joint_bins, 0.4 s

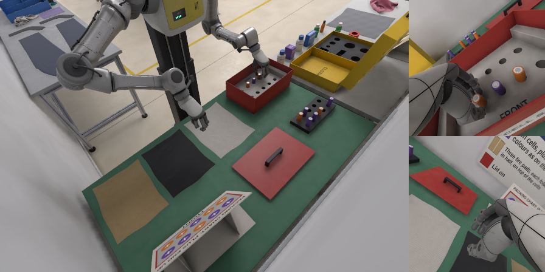R joints 46 73 -92 132 6 -62 100, 491 -272 1003, 0 0 -100, 100 1 0, 30, tips 15 27 134, 26 73 135, 6 74 135, -11 43 71. L joints -26 13 -15 128 -2 -63 15, 369 288 889, 1 0 -100, -100 -1 -1, 26, tips 15 -30 134, 26 -72 135, 7 -72 135, -11 -45 66. Torso joints 918. Base. Camera 1033 -598 1727, -52 33 -79, 65 76 -11

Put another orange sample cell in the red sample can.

128 128 128 128 128 128 128 74 128 128 128 128 128 128 128 128 128 128 128 128 128 128 128 130 128 126 128 66 128 129 129 128 128 128 128 128 128 128 129 130 128 128 128 128
